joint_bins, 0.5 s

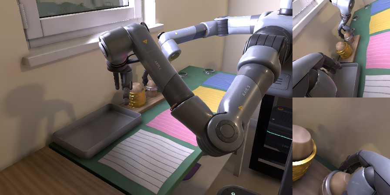R joints 75 38 -73 88 -135 75 -101, 599 1 865, 2 -1 -100, 99 -14 2, 66, tips 16 5 124, 27 87 125, 6 88 124, -14 43 56. L joints 1 56 29 120 92 -98 -30, 448 392 1005, 0 -1 -100, -60 80 -1, 96, tips 17 13 122, 29 -106 123, 6 -107 125, -18 -107 121. Torso joints 611. Base. Camera -34 967 1344, 52 -74 -43, -83 -56 -3

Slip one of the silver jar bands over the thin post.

126 126 126 126 125 125 130 135 128 128 128 128 128 128 128 128 128 128 128 128 128 128 128 128 128 128 128 255 128 128 128 128 128 128 128 128 128 128 128 128 128 128 128 128
